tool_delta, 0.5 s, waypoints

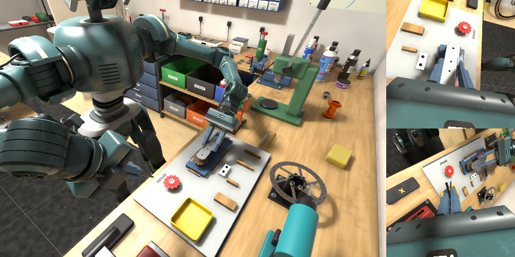R -116 348 267, 34 82 46, 63 -56 54, 3. L 74 474 485, -42 70 -57, -81 -1 58, 31. Base. Camera 557, 2 64 77, 100 -3 0

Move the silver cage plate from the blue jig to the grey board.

R500500500500500500497 L447391445500500500494 B500500500
